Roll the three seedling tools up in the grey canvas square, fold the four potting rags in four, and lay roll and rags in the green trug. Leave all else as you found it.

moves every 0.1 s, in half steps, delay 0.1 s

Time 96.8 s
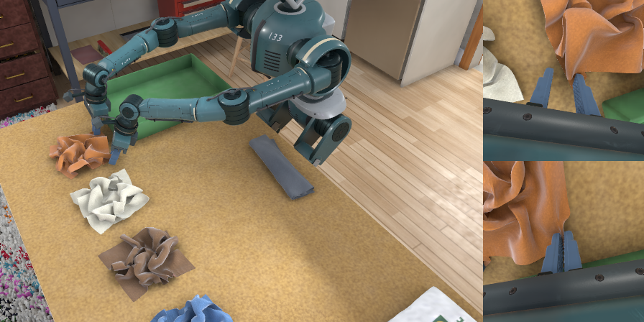C543 R379746547482598489450500587005e436687611 L399747515457590496491500600030e497688506

hold
R500502500
hold
L500502500
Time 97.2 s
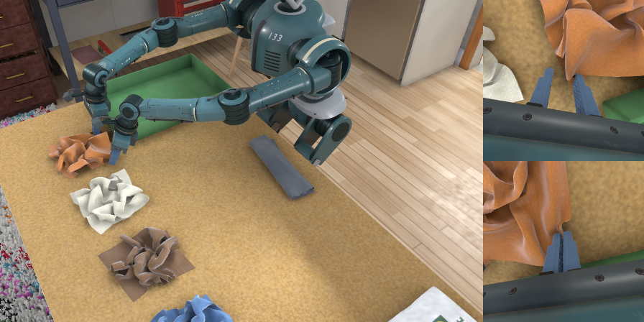C543 R379746547482598489450500587002e436687611 L399747515457590496491500600030e497688506

R500502500501500498508
hold
L498502499
R500504500
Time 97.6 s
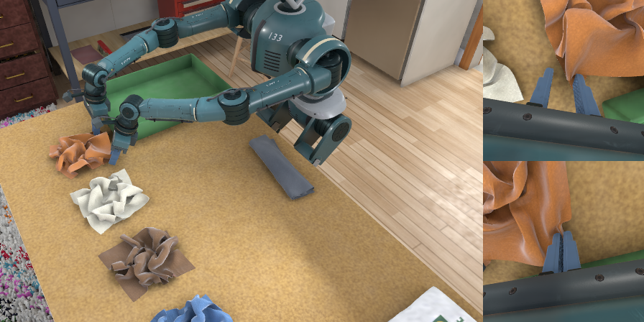C543 R379747547482598490450500587003e436687610 L399747515457590496491500600030e497688506

L500502500
L500504500
hold
R501504498
hold
R501504498500500500500
hold
R500504500500500500505
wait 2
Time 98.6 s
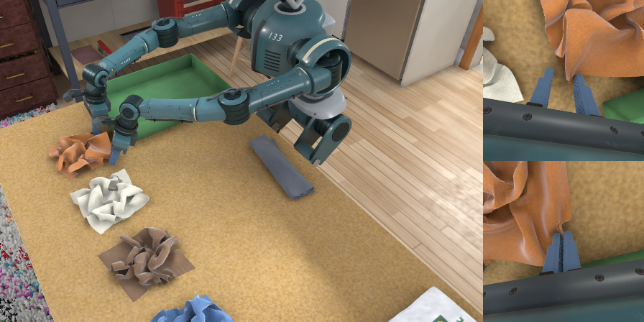C543 R379747547482598490450500587003e436687610 L399747515457590496491500600030e497688506

hold
L511504497
L523504497
L528504496
L530504497499500497500
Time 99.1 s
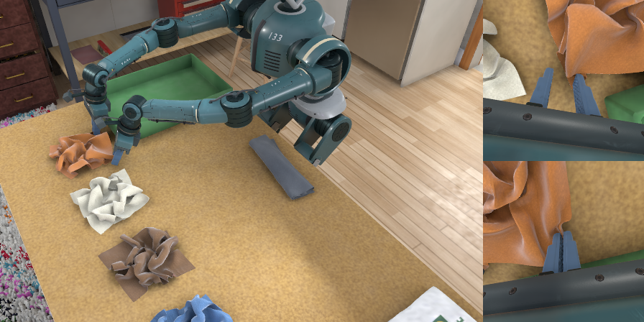C543 R379747547482598490450500587003e436687610 L403747515457590496491500600030e500688501

L531504495e520488470
L530506497
L530506497
L530506497
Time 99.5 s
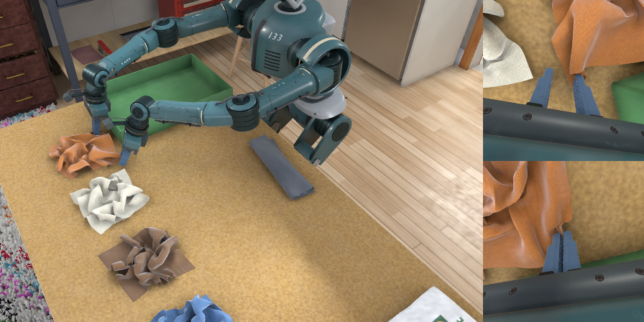C543 R379747547482598490450500587003e436686610 L408747514457590496491500600030e503686496

L530506497
L528506496
L520506498
hold
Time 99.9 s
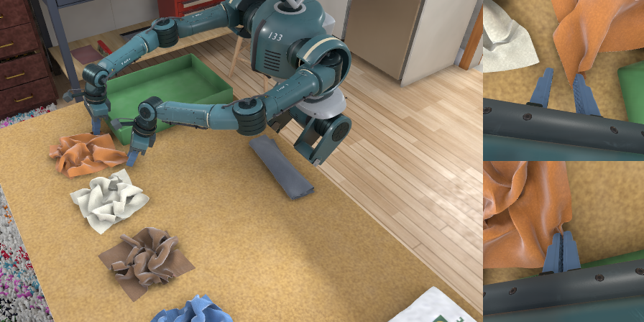C543 R379747547482598490450500587003e436686610 L413747513457590496491500600030e507685491

hold
hold
L503486499500496496500
L503468499500490496500
L500468500500484496500
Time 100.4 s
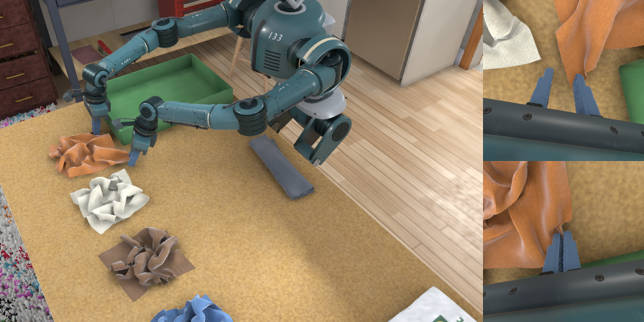C543 R379747547482598490450500587003e436686610 L414744513459591495489500599030e507683490

L500486500501478494500
L499496502504472493500
L495498504505470491500
L494500506503470490500
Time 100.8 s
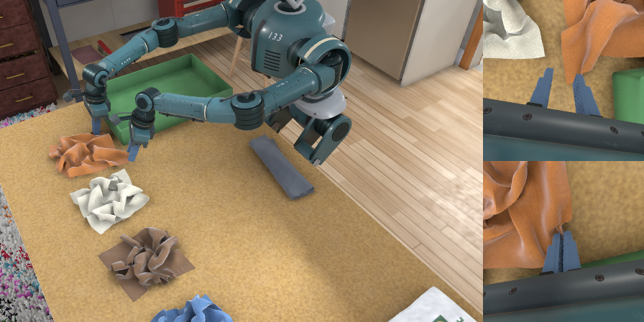C543 R379747547482598490450500587003e436686610 L414741513464593490471499596030e504681494

L492500509502468492500
L489500510502468492500
L488500512504470493500
L486500515504470493500
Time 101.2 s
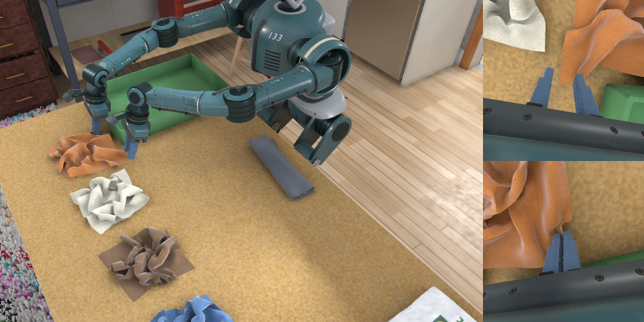C543 R379747547482598490450500587003e436686610 L413741515472595486452499588030e500681501

L485500514502472492500
L489500510500482496500
hold
hold
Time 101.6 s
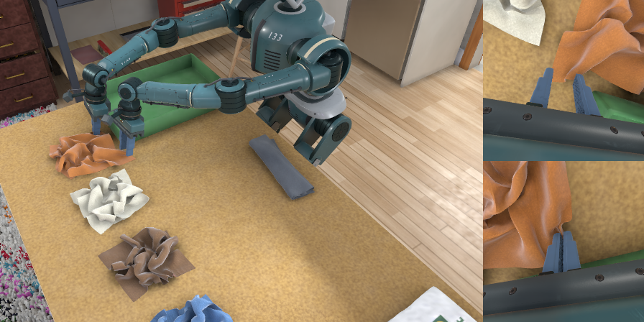C543 R379747547482598490450500587003e436686610 L410741518480597483436500577030e494681510

hold
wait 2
L501502498
hold
hold
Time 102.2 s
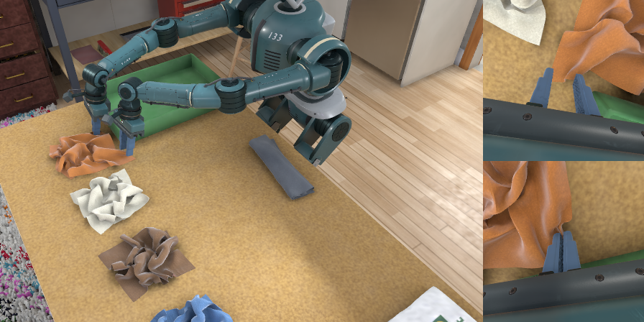C543 R379747547482598490450500587003e436686610 L410741518480596483436500577030e495681510

hold
L500508500500498500497
L503516499500498500496
L504520498500498500500
L502520497500498500500
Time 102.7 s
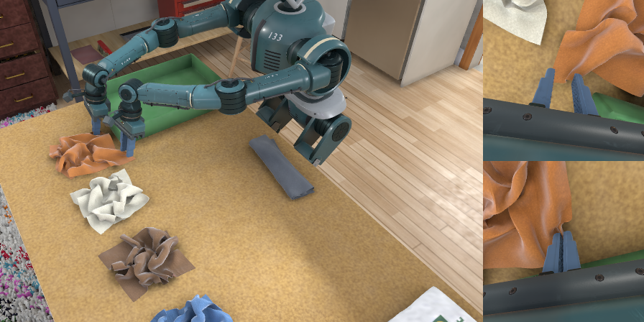C543 R379747547482598490450500587003e436686610 L411743518480596483435500576026e495682510

L502520497501496498500
L504520498
L503512499500498500500
L500504500500500500497
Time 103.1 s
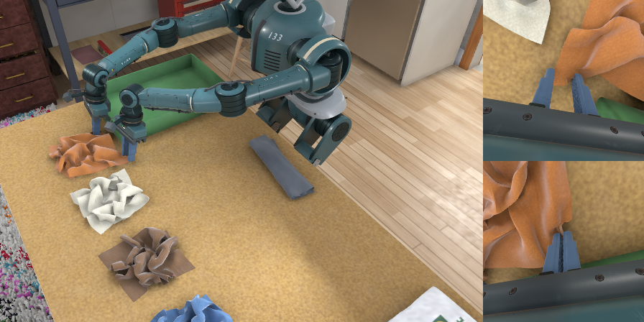C543 R379747547482598490450500587003e436686610 L411747517481597483433500575026e495684510

L500504500500500500500
hold
hold
hold
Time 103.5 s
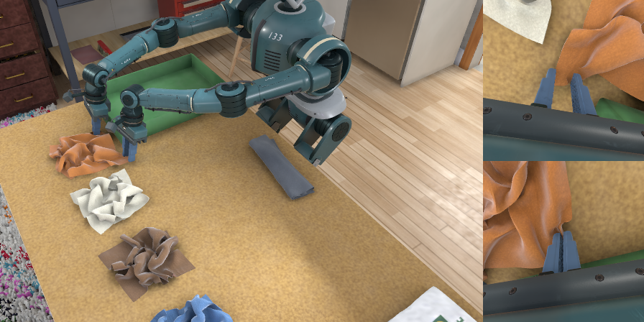C543 R379747547482598490450500587003e436686610 L411747517481596482433500574023e495684509

L500504500500500500497
L500504500500500500496
hold
L499504502503500499497
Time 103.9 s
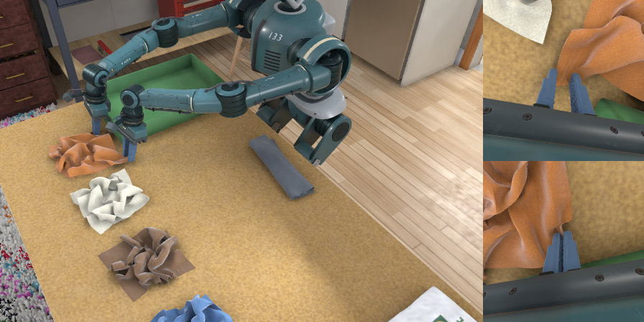C543 R379747547482598490450500587003e436686610 L412747517481596482433501574020e495684509

hold
L499504502500500500497
hold
L500504500500500500497
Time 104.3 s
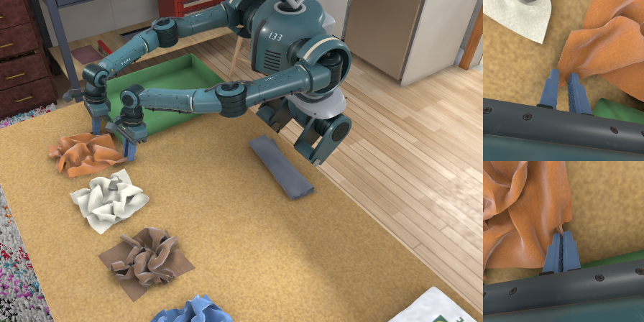C543 R379747547482598490450500587003e436686610 L411747517481596482433500574015e495684509

hold
L500504500501500498497
hold
L500504500500502500497
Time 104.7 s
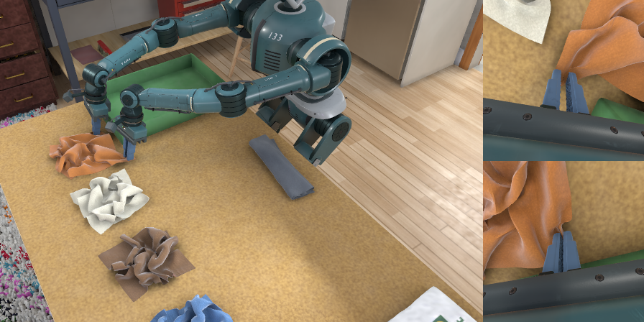C543 R379747547482598490450500587003e436686610 L411747517481597482433500574010e495684510

hold
L501504498500500500497
hold
hold
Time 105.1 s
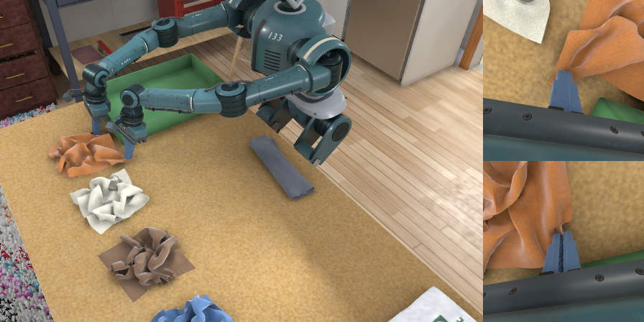C543 R379747547482598490450500587003e436686610 L411747517480596483433500574000e495684509

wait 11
L501494498
L501486498
L501486498
L500494500
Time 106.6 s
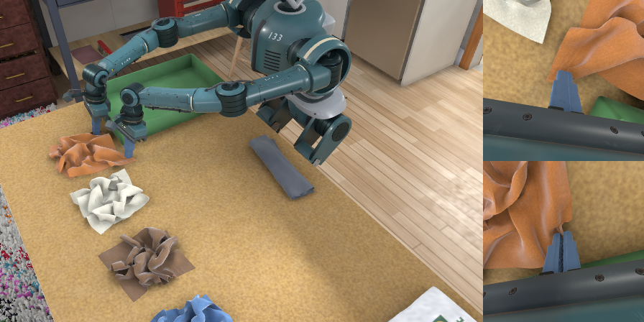C543 R379747547482598490450500587003e436686610 L411745517480596483433500574000e495684509

hold
hold
L495492497500500500534
L492482493
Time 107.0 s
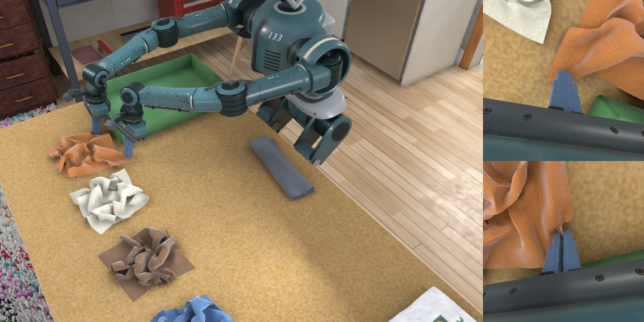C543 R379747547482598490450500587003e436686610 L411744517480597483433500574001e495683509

L491476492
L490478494
L492486498
hold
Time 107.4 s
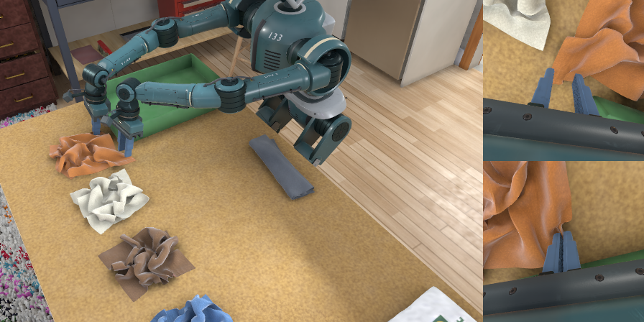C543 R379747547482598490450500587003e436686610 L409740516480597483433500574034e494681511

hold
L501508498501496498500
L499516497501490498500
L499520497501488498500
L498518499501488498500
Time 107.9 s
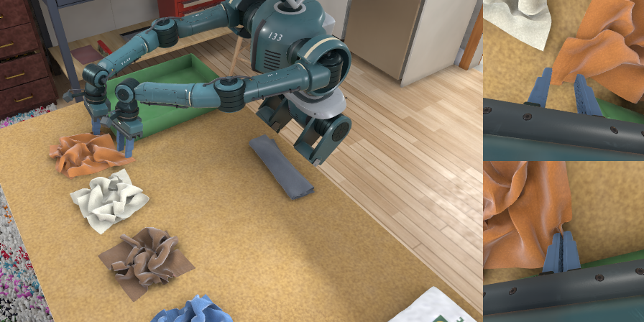C543 R379747547482598490450500587003e436686610 L409742515482597482430500571034e493682513

L499518497503488499500
L499518497503488499500
L499518497501488498500
L498516499501490498500
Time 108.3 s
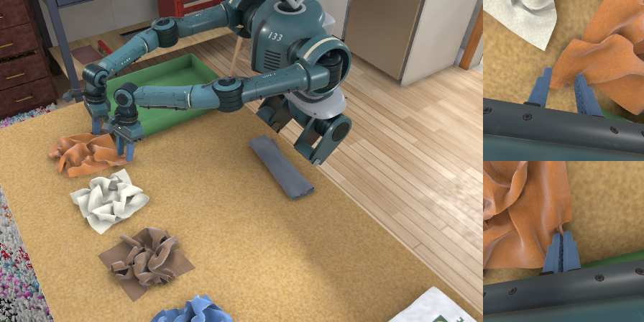C543 R379747547482598490450500587003e436686610 L409746515485597482424500564034e492685516

L498510499
L498504499500498500500
hold
hold
